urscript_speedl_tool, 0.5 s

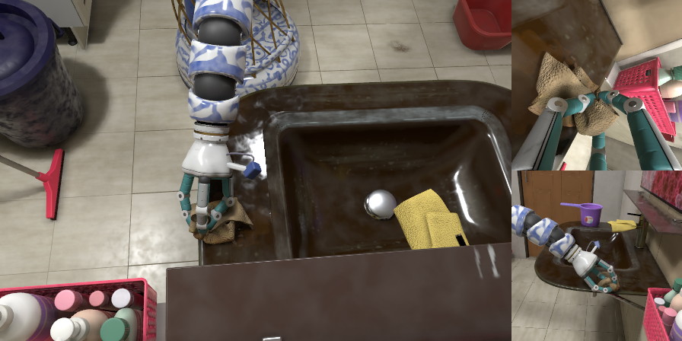R -57 658 176, -8 58 -81, -89 -41 -20, 11, tips 0 -10 145, 11 5 147, -14 12 146. Camera 1489, 5 92 39, 100 -6 0

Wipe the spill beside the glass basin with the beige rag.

speedl(in_tool([0.061, -0.028, 0.057, 0.00, 0.00, 0.00]), a=5)
rq_move(218)
set_thumb([0.000, 0.026, -0.019])
set_index([-0.029, -0.018, -0.032])
set_middle([0.029, -0.016, -0.029])
